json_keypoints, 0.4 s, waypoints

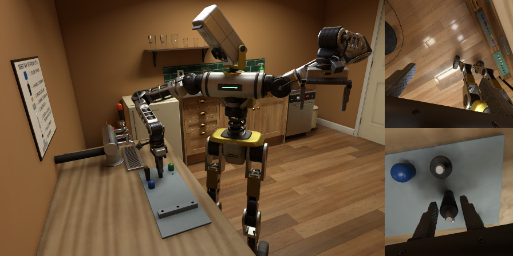R 321 -295 61, 0 0 -100, -64 -77 0, 39. L 331 374 423, 0 0 -100, 0 -100 0, 110. Base. Camera 1198 307 641, -85 -40 -34, -41 91 -5
{"right": {"points": [322.0, -295.0, 181.2, 340.3, -272.6, 61.1, 302.7, -317.5, 61.3]}, "left": {"points": [330.6, 373.6, 543.1, 330.7, 308.6, 423.1, 330.6, 438.6, 423.1]}, "base": [0.0, 0.0, 0.000]}

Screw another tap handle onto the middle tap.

{"right": {"points": [322.0, -295.0, 180.3, 328.3, -287.5, 60.3, 315.4, -302.8, 60.3]}, "left": {"points": [330.5, 373.7, 543.1, 330.6, 308.6, 423.1, 330.5, 438.6, 423.1]}}
